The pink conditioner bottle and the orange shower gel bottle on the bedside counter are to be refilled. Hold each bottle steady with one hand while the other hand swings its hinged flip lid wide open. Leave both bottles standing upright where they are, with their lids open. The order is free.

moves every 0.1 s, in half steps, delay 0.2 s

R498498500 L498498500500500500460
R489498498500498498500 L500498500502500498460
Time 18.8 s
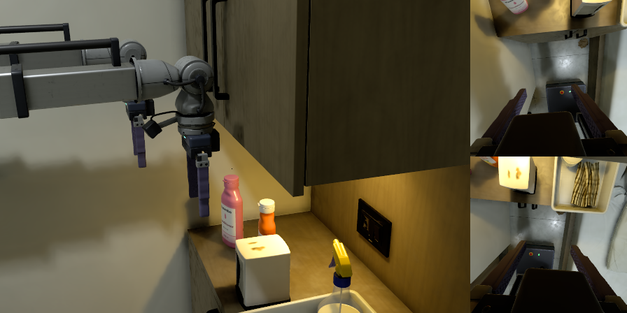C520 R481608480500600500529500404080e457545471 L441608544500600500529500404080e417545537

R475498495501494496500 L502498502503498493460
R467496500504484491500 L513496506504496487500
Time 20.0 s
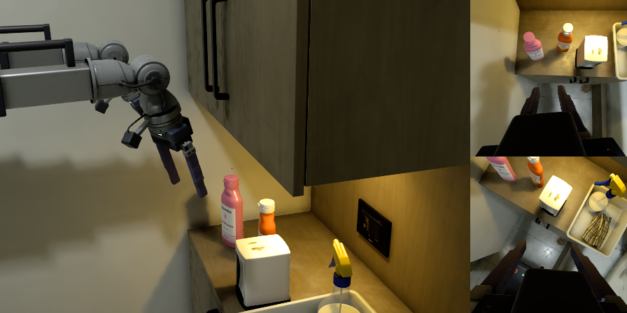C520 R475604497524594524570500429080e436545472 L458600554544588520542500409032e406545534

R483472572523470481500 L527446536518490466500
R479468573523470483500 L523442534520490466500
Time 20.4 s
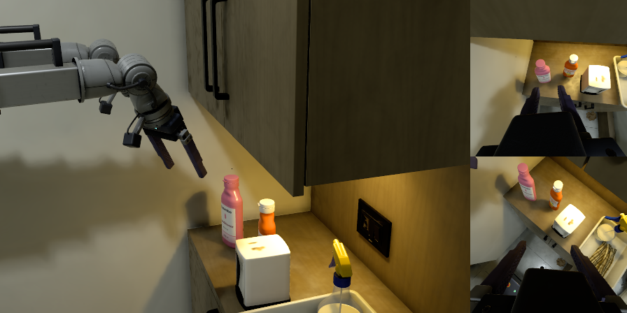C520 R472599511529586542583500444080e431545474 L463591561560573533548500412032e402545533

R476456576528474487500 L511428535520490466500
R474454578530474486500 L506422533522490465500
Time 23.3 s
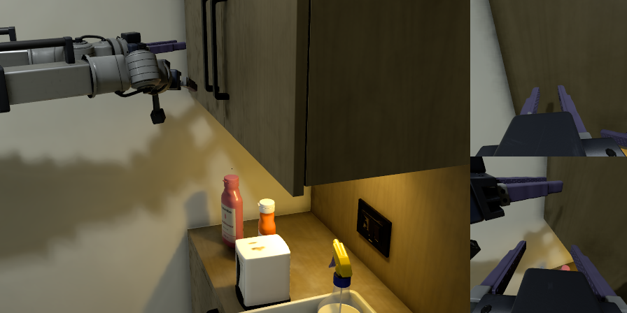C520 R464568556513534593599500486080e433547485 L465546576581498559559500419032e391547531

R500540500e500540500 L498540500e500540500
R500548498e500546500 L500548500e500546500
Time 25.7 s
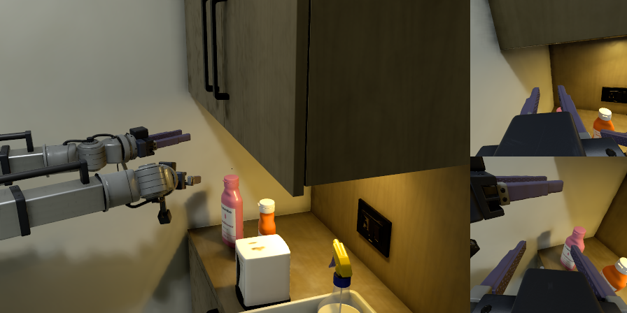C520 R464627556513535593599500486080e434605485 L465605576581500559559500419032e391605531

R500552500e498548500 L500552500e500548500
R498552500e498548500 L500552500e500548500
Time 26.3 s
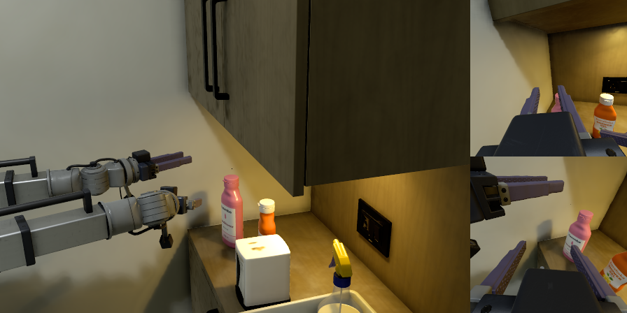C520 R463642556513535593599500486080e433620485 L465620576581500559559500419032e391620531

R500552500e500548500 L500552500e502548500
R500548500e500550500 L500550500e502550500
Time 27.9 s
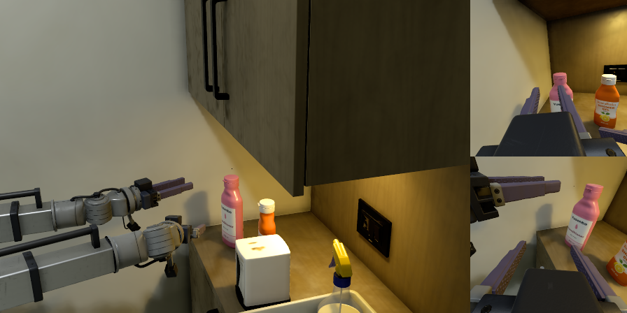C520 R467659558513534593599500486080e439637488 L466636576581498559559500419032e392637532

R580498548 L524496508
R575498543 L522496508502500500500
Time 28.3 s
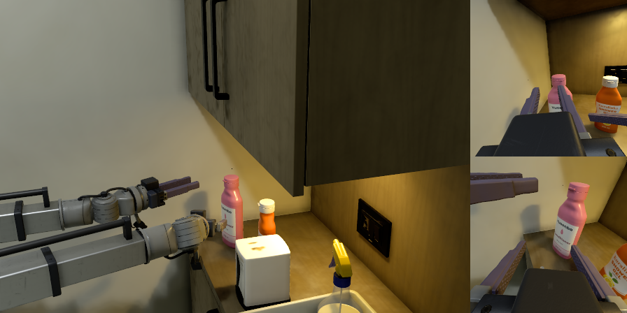C520 R482659567512535593599500487080e455637497 L470636578581497559559500419032e397637533

R535500522500502500500 L511496506
R516498511 L507496503
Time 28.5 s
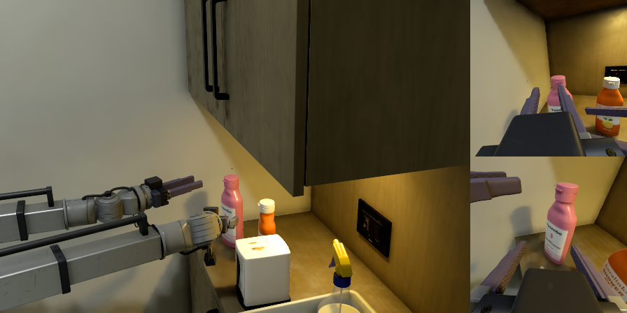C520 R489659571512535593599500487080e461637501 L472635579581497559559501419032e398637534

hold
hold
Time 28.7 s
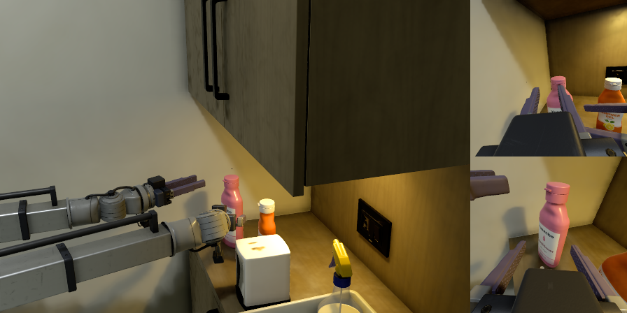C520 R492659573512535593599500487080e462637502 L474635579581497559559501419032e399637535

R498498498500500500500
hold
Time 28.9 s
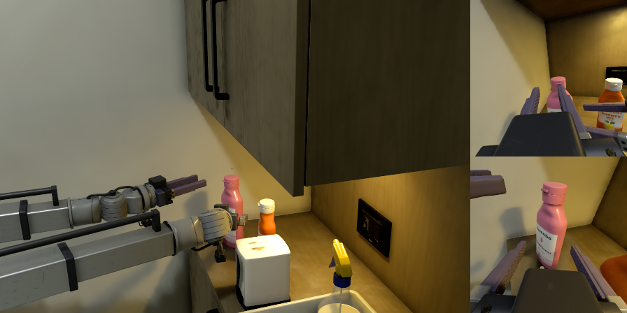C520 R492659573513535593599500486080e462637502 L474635579581497559559501419032e399637535

R500498508 L500498500
R503496524 L505498503
R506496544 L509498506
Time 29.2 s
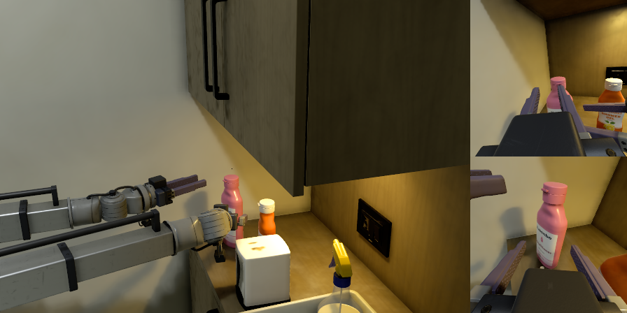C520 R492659573513536593599500486080e462637502 L474635579581497559559501419032e399637535

R507498560 L514498510
R508498564 L516496511
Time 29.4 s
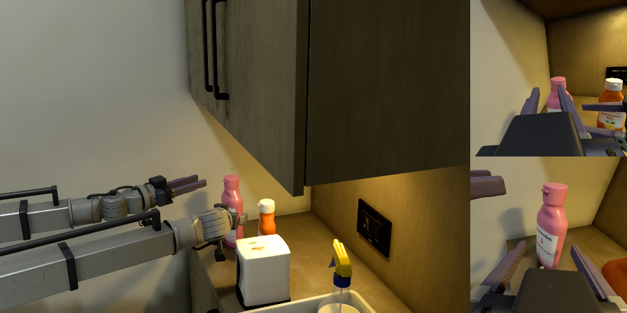C520 R492659576513535593599500486080e463637506 L474635580581497559559501419032e400637535

R508498562 L519496513
R505496550500500500460 L516498511
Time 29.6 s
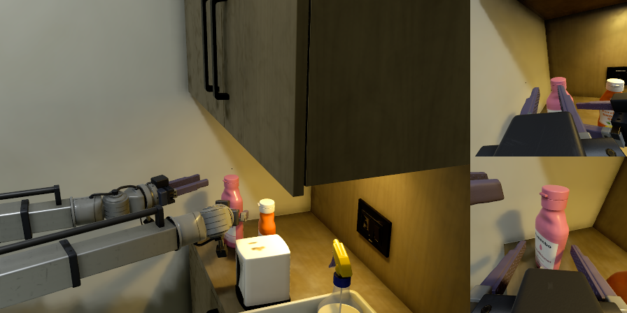C520 R493659582513536593599500487080e464637512 L476635581581497559559501419032e402637536

R503496538500500500460 L514498508
R500496522500500500460 L507496505
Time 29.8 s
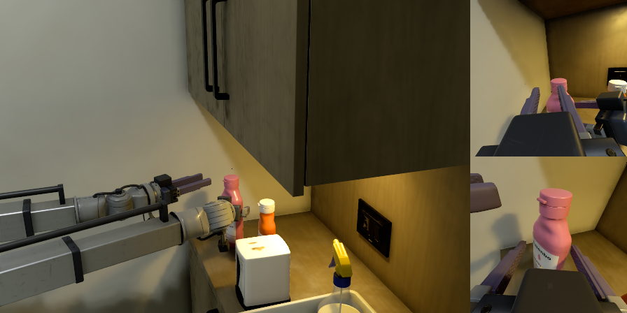C520 R494659588513536593599500487080e466637517 L478635582581497559559500419032e404637537

R500496510 L502496502
R500496502500500500460
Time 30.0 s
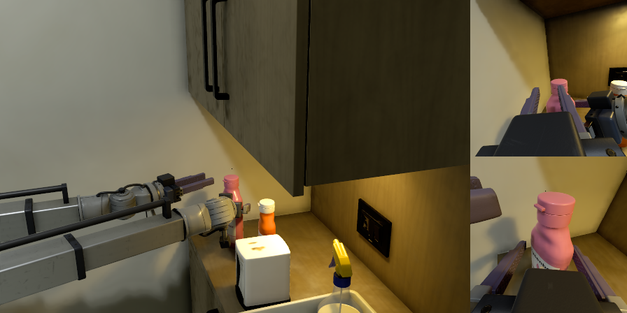C520 R495659591512536593599500487076e466637519 L479635583581497559559501419032e405637538

R500496498500500500460
R498496498500500500490
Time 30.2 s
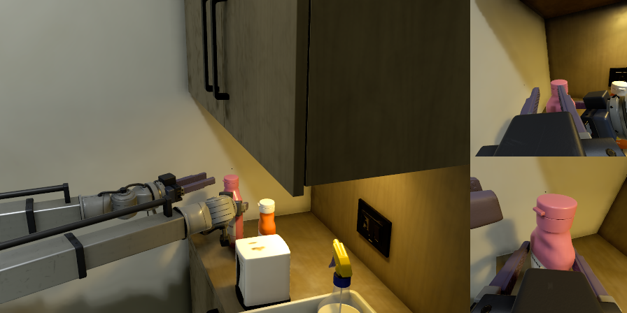C520 R495659592512536593599500487063e466637520 L479635583581497559559500419032e405637538

R498496498500500500490
R498496498500500500490
hold
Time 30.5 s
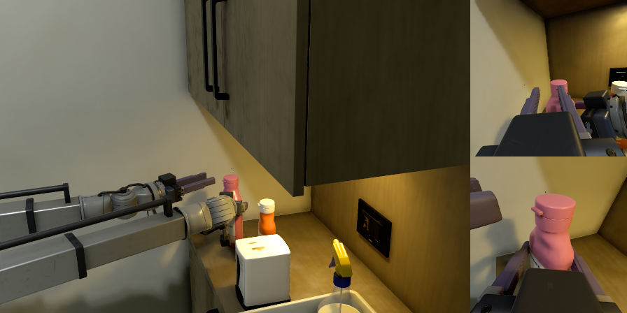C520 R495659592512535593599500487063e466637520 L479635583581497559559501419032e405637538

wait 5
R500496498
L499496496
hold
hold
hold
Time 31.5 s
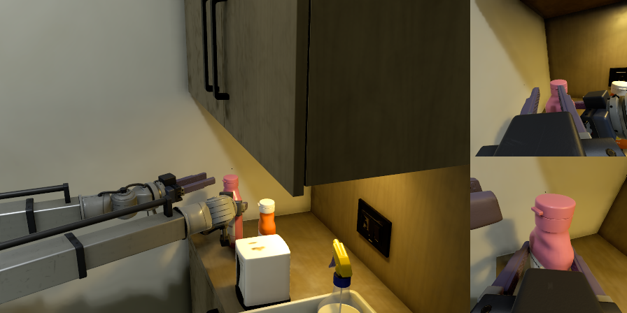C520 R495659592512535593599501487063e466637520 L480635583581497558559501419032e405637538

L503504504496500503500
L508512509495500505500
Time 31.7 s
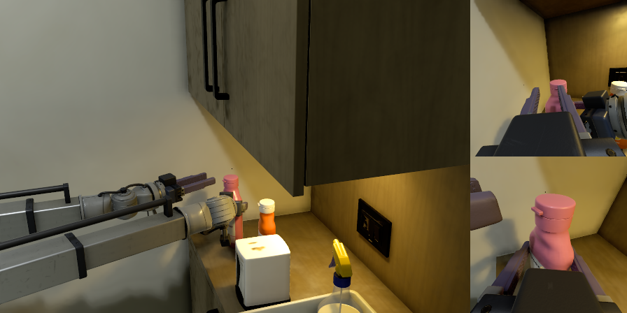C520 R495659592512535593599501487063e466637520 L480635583581497559559501419032e405637538

L513520514493500507500
L515522513494500509500
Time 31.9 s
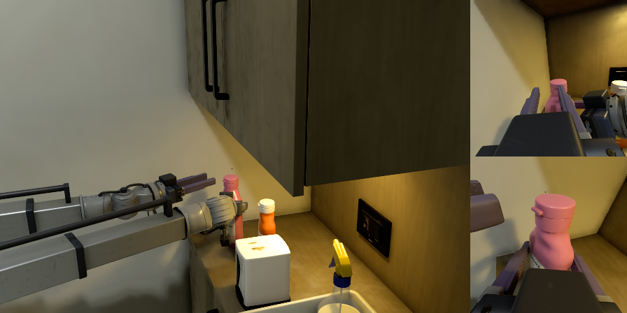C520 R495659592512535593599500487063e466637520 L480637584581499559559500419032e406637539

L515520513494500509500
L517512513
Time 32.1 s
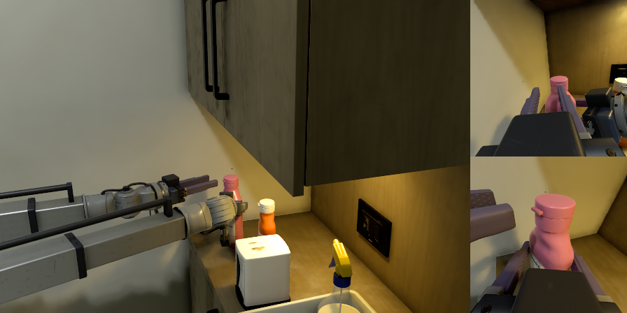C520 R495659592512535593599501487063e466637520 L482639585581503559559500419032e408637540

L516504511
L514500510
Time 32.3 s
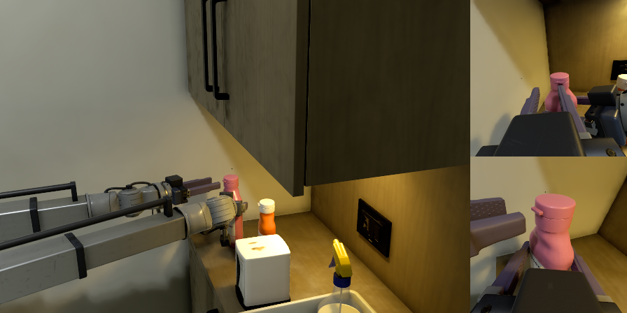C520 R495659592512535593599501487063e466637520 L484641587581506558559500419032e410637541

L509498506
L505496503
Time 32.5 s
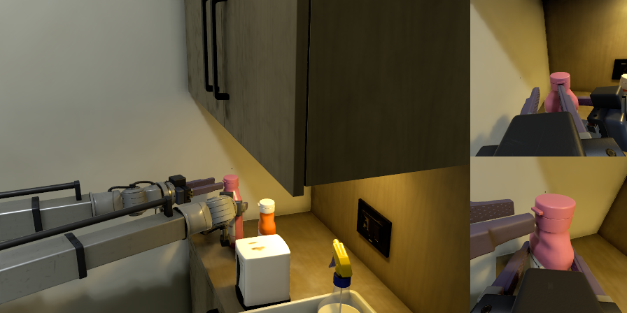C520 R495659592512535593599501487063e466637520 L485641588581506558559500419032e411637542

L502494500
L500490500502500498500
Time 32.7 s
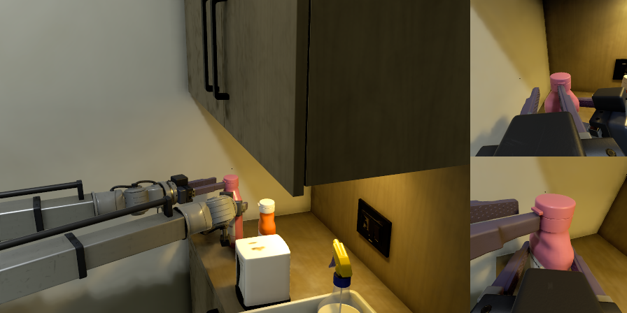C520 R495659592512536593599501486063e466637520 L486641588581506558559500419032e412637543

L500482500503500495500
L500478502505500493500
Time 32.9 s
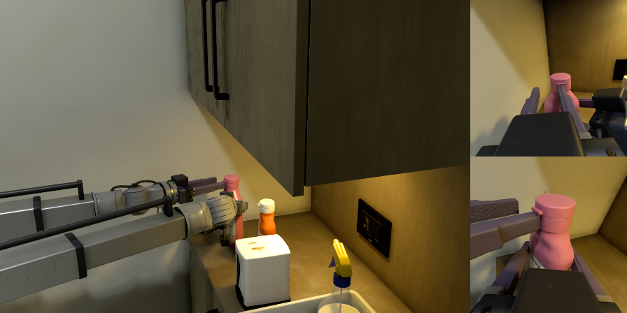C520 R495659592512536593599501487063e466637520 L486641588581505558558500419032e412637543

L502474502506500491500
L505472503506500491500
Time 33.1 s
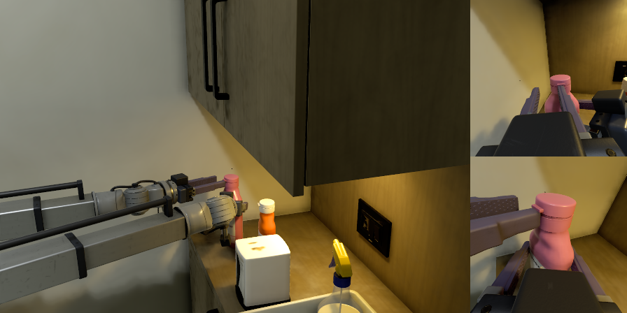C520 R495659592512535593599501487063e466637520 L486639589581503558558500419032e412637543

L509470504508500488500
R497496496 L516468509508500488500
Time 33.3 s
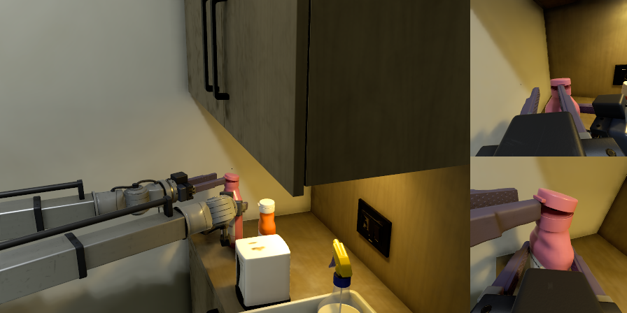C520 R495659592512535593599501486063e466637520 L486637589581499558558500419032e412637543

L525470516508500490500
L534474520506500491500
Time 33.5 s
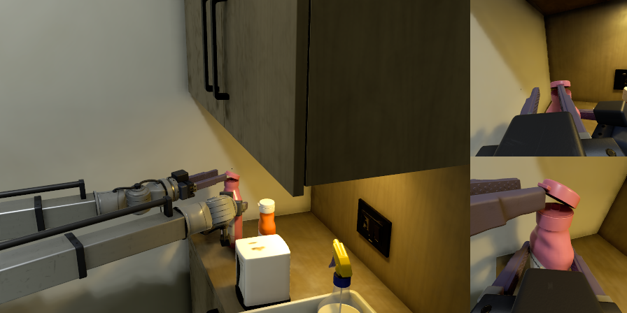C520 R495659592512535593599500487062e466637520 L488634590581495558558500419032e414637544

L541484523
L543490524
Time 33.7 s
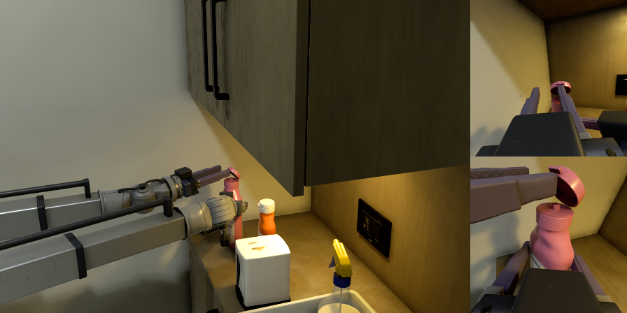C520 R495659592512535593599500487062e466637520 L491632592581491558558500419032e417637546

L539496523
R500496498500500498500 L532500520500500500500
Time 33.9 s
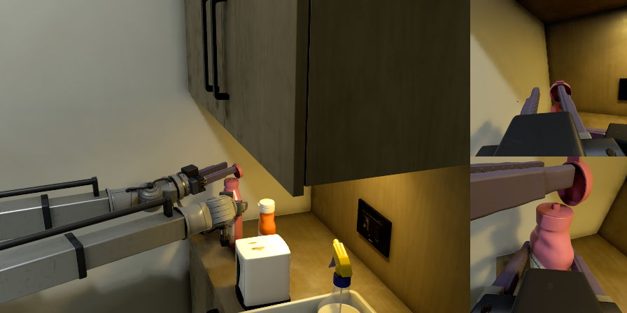C520 R495659592512535593599501487062e466637520 L496631594581490558558500419032e422637549

L519500513
hold
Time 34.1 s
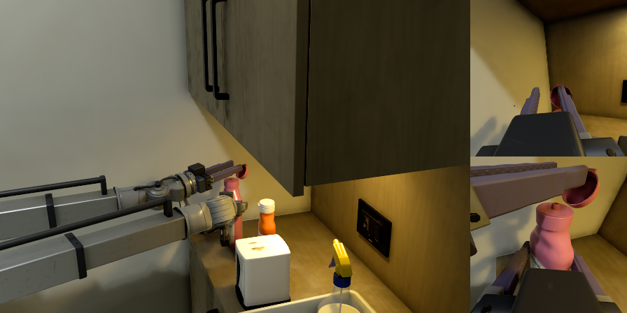C520 R495659592512535593599500487062e466637520 L499631597581491558558500419032e425637551

R498496498500500500500 L498498500500500500500
hold
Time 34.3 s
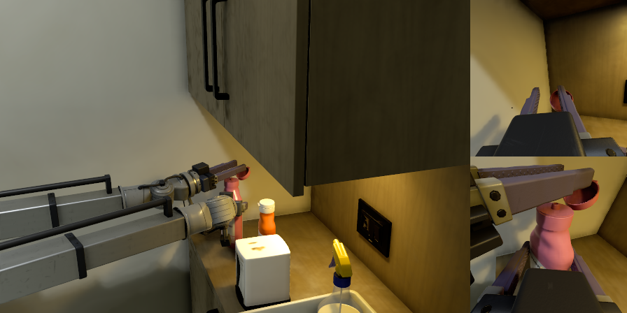C520 R495659592512535593599500487062e466637520 L500632597581491558558500419032e427637552

hold
hold
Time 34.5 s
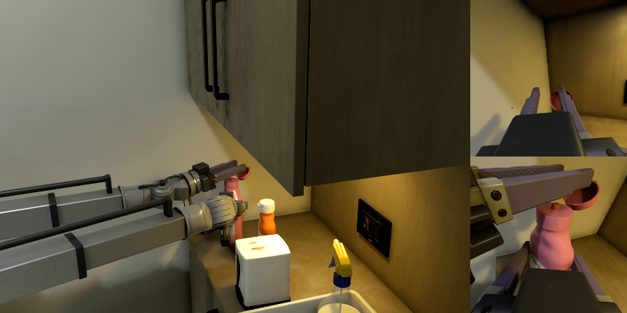C520 R495659592512535593599500487062e466637519 L500632598581491558558500419032e426637552

R498496498500500500518 L493496493
L483496487
L474496479
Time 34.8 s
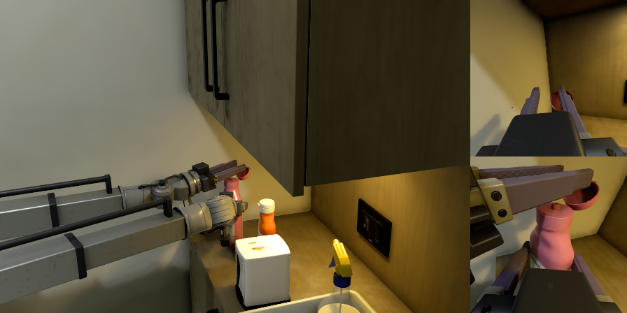C520 R495659592513535593599500487062e466637520 L500632598581491558558500419032e426637552

L467496474
L462496473
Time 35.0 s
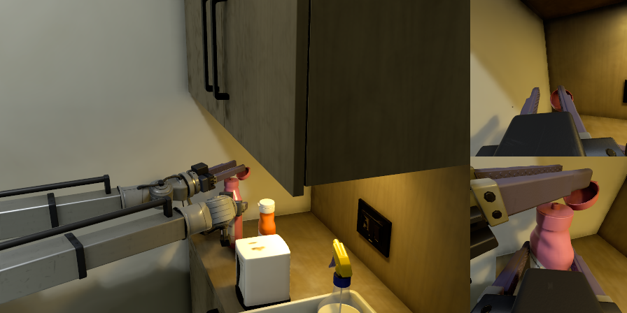C520 R495659592513535593599500487062e466637519 L499632596581491558558500419032e424637550

L460498471
L462498471
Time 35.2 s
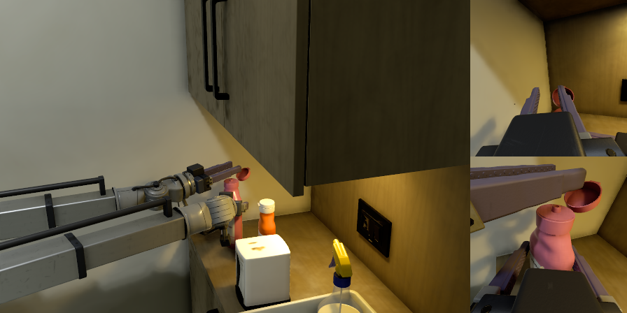C520 R495659592513535593599500487077e466637519 L495632594581491558558500419032e420637548

R499498496 L464498472
R497498482 L469496477
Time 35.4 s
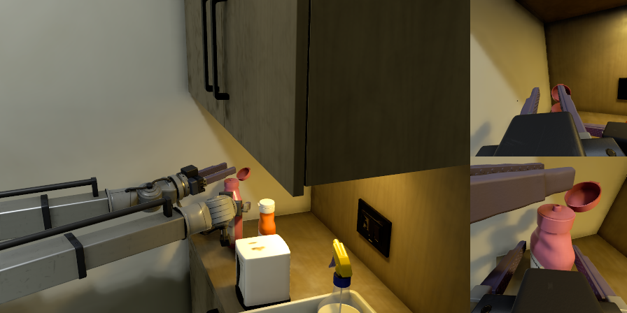C520 R495659592512535593599500487080e466637519 L491632591581491558558500419032e416637545

R495498462 L474496483
R491496443 L474496481
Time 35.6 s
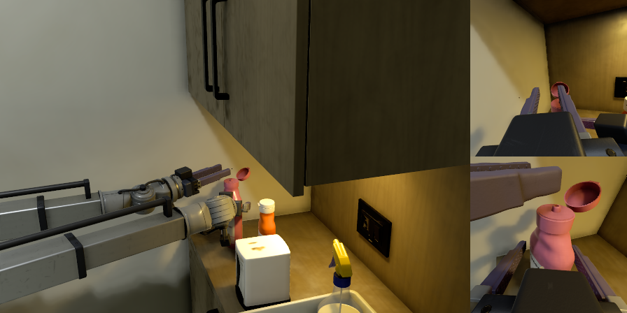C520 R495659591512535593599500487080e466637519 L488632588581491558558500419032e413637543

R489496433 L472500479500500502500
R491500445498506500500 L473518487495500507500
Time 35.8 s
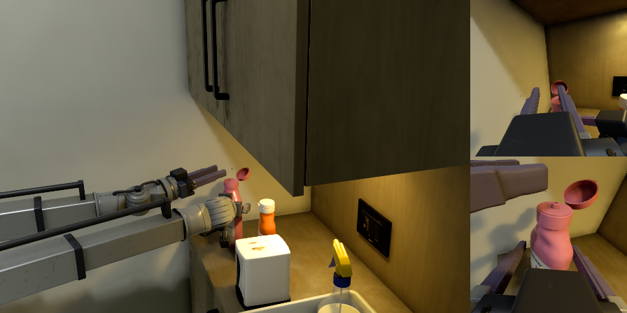C520 R494659587513535593599500487080e465637514 L486632587581491558558500419032e411637541

R493504465496512501500 L481538497488500514500
R495506483496516501500 L489548506485500519500
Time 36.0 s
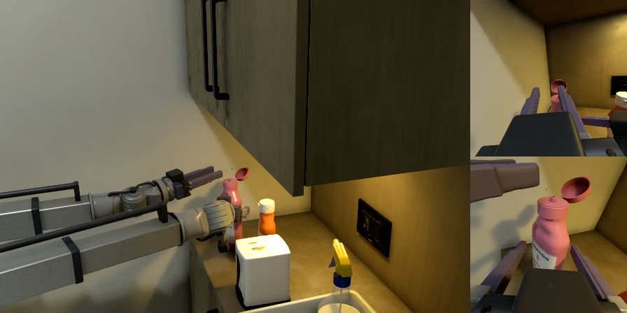C520 R493659581513535593599500486080e463637508 L483632585581492558558500419032e408637540

R498506488496516501500 L493550505487502519500
R500508488496518501500 L494546503487506519500
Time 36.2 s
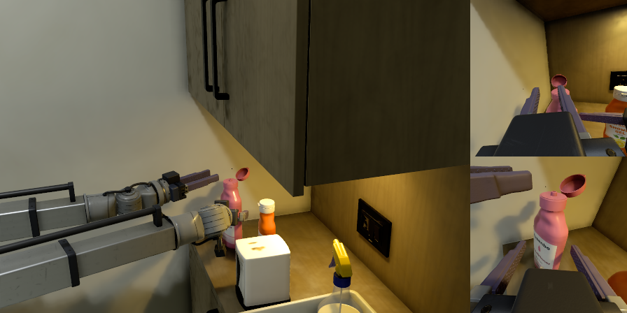C520 R493660578517536592598500482080e460637507 L481636585581499558558500419032e407637540

R502508487494520501500 L494546501487508519500
R503508485494520501500 L495542497489508518500
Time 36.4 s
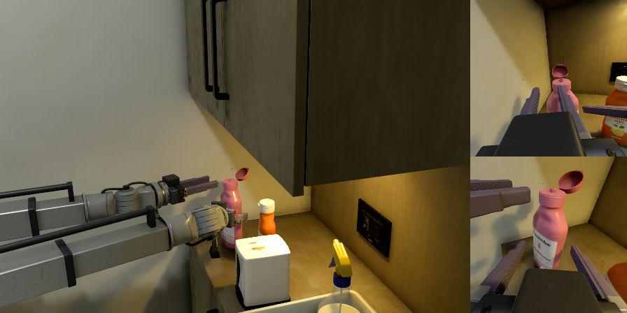C520 R493661577522538590597500476080e457637507 L481641586582506558558500418032e406637541

R505508485494522501500 L497540493491510516500
R507510482494524503500 L500536490491512516500
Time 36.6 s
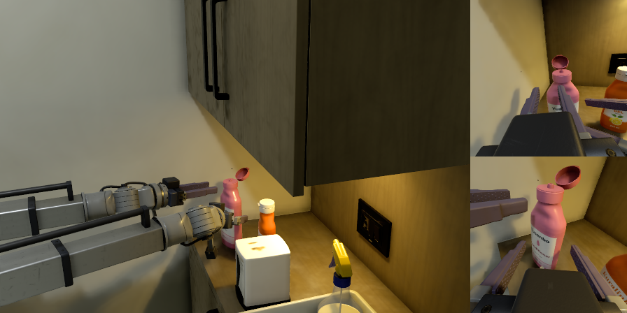C520 R493662576528539588595500470080e454637507 L480646586583513555555500417032e405637543

R506510480494524503500 L500532488492514514500
R508512478494526503500 L503526483494518511500
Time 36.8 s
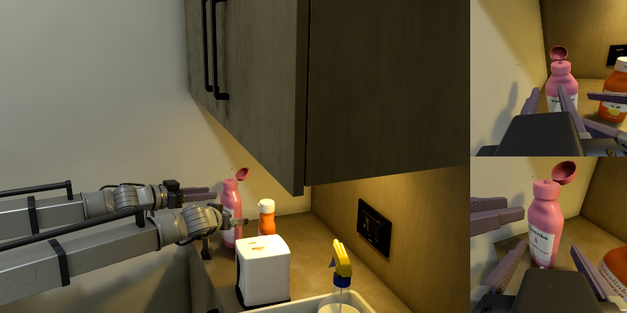C520 R494663574534541585593500463080e450637507 L480649585583520551552500415032e405637544

R510512476493528503500 L504522481494520509500
R509514474493528503500 L506516478495522507500
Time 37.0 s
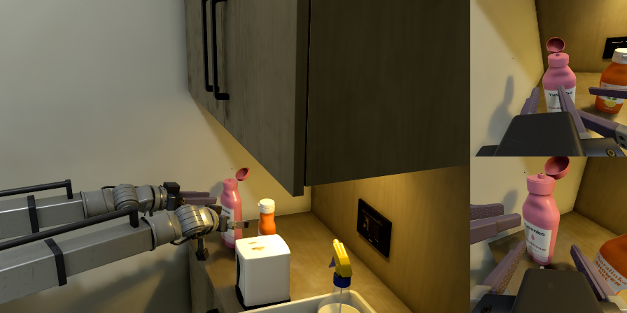C520 R494664572540543581589500455080e448637508 L480652584585524547548500412032e404637545

R511514471493528503500 L508510476497524507500
R511512471493530505500 L511502473500526502500
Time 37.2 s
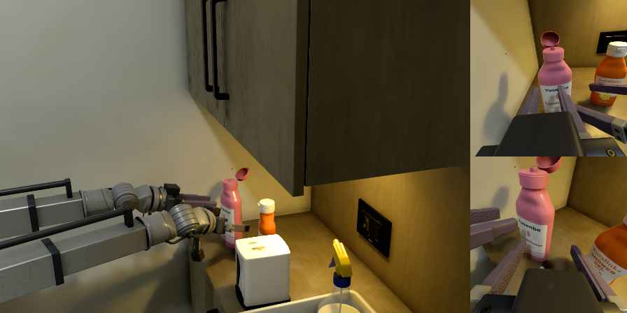C520 R495666570547546575585500447080e445637508 L481655582587528540542500409032e404637547

R510512470495532505500 L517496470502528500500
R510514466493532505500 L520488466501530496500
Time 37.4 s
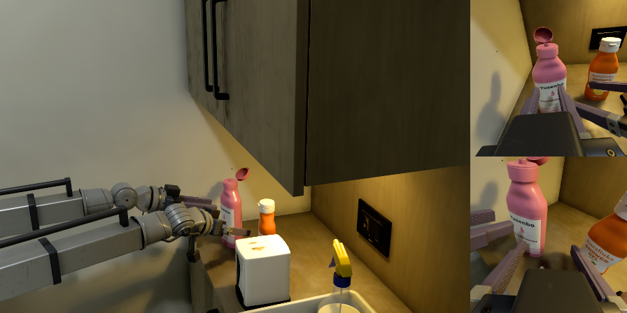C520 R496667567553548570579500439080e442637509 L482656580590530533535500406032e403637549

R509516464493534505500 L522482463500532492500
R509516462493536507500 L525472463502536487500
